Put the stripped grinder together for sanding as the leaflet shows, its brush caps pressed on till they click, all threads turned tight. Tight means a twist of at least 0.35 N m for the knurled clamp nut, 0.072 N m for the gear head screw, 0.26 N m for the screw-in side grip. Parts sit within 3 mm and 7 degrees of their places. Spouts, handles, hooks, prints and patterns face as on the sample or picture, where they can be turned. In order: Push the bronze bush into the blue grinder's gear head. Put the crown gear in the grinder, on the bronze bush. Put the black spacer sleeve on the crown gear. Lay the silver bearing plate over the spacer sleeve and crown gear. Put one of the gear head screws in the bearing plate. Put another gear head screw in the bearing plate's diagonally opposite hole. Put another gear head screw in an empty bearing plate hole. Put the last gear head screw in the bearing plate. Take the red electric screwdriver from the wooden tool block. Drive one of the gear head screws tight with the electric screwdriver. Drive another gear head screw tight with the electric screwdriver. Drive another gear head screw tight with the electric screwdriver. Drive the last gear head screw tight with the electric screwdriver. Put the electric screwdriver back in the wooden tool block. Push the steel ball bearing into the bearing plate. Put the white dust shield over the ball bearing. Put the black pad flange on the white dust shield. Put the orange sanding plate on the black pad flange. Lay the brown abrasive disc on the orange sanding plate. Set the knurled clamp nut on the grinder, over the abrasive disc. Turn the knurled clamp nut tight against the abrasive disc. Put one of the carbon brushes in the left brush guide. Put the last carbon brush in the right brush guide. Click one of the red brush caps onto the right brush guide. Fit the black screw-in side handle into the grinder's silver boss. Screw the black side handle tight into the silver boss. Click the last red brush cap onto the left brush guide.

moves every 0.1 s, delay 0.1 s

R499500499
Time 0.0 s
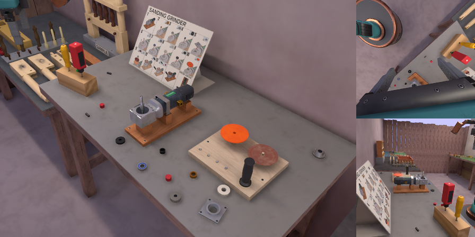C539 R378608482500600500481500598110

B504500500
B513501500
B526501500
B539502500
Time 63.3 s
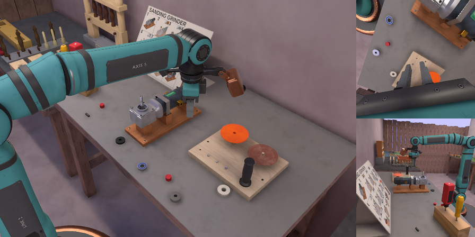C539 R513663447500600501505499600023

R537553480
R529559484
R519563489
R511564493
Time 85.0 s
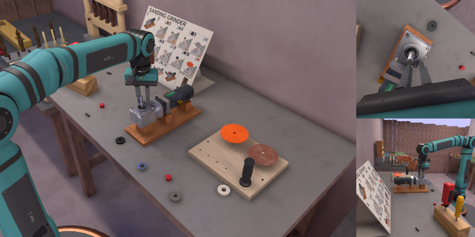C539 R468674485500600500400500505020

R489464508500503500500
R479462517500505500500
R468463527500508500500
R460468534500509500540
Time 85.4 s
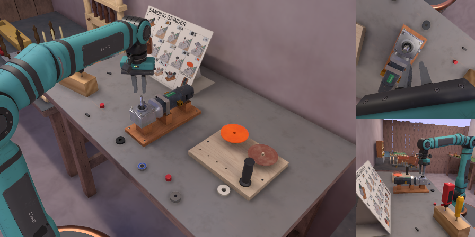C539 R462661490500600500400500510020

R455472538500510500540
R452476540500510500540
R451479540500511500525
R450482541500511500500
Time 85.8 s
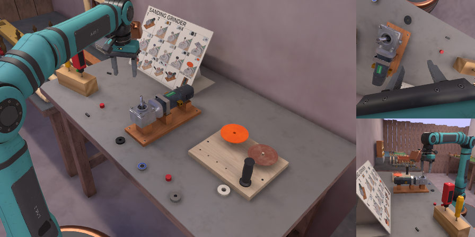C539 R447653503500600500402501522066

R450483542500511500500
R450484542501510501500
R450486542501510501500
R449487542501510501500
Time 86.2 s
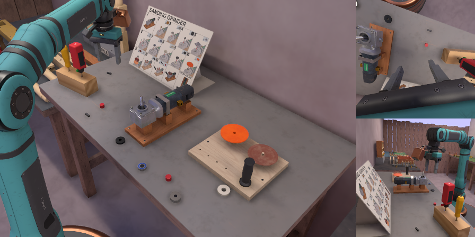C539 R431647517500600500406500534066

R449489543500511500500
R449490543500511500500
R449491543500511500500
R449492542501510500500
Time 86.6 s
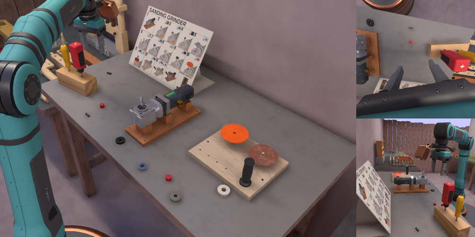C539 R414644532501600500411501545066

R449495542501510501500
R451498540500510501500
R458503534500509501500
R468506526500507500500
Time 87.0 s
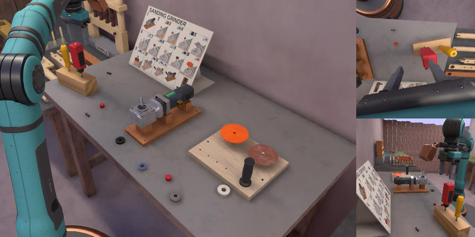C539 R398643546500600500417500555066

R481506514
hold
hold
hold
